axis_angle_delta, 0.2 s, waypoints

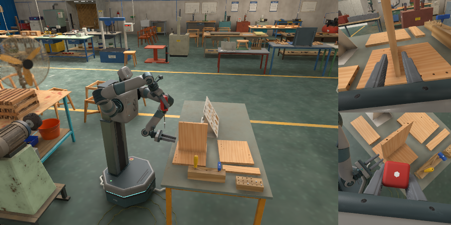R 601 -270 525, 28 42 -86, 82 -57 -1, 42. L 597 -96 120, 95 23 -19, 24 -97 0, 36. Base. Camera 1262 -1685 1220, -37 82 -44, 92 40 -1

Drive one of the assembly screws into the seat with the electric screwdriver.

right position: 0.1 0.0 0.0; rotation: -0.95 0.32 0.06 0.1; gripper: 3.2
left position: 6.3 1.6 -0.8; rotation: 0.68 0.69 -0.24 0.1
base: -0.1 0.1 0.0
